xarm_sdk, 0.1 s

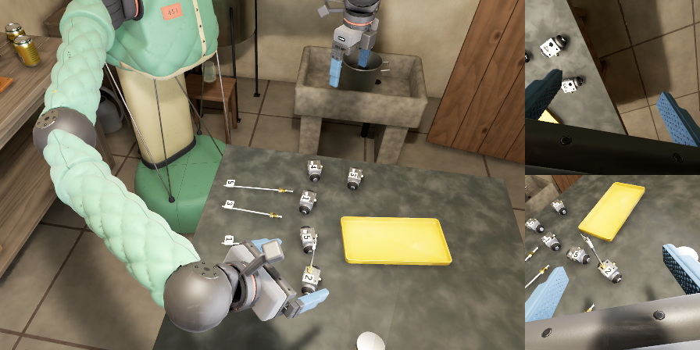R 1029 -466 181, 14 83 -54, 99 -17 0, 110. L 787 13 236, 0 0 -100, 0 100 0, 110. Camera 1232 -762 786, -47 50 -73, 72 69 0
right.set_servo_cartesian([1028.9, -465.8, 180.7, 179.9, -57.3, 80.6])
right.set_gripper_position(850)
left.set_servo_cartesian([787.2, 13.5, 236.5, 179.9, -0.1, 180.0])
left.set_gripper_position(850)

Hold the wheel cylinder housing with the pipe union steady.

right.set_servo_cartesian([1029.0, -466.4, 159.8, 180.0, -57.3, 80.5])
left.set_servo_cartesian([787.4, 13.7, 215.0, 179.9, -0.1, 180.0])
